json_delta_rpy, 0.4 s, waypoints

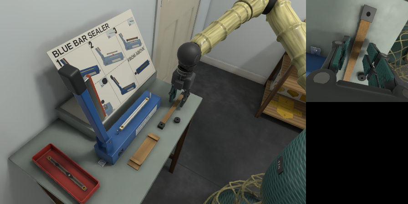R 604 -182 40, 0 1 -100, -99 11 0, 40. Camera 503 452 657, 23 -66 -72, -91 -40 8

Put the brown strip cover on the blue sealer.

{"arm": {"position": {"x": 0.6, "y": -0.4, "z": -19.1}, "rotation": {"roll": 0.0, "pitch": 0.0, "yaw": 0.1}}}
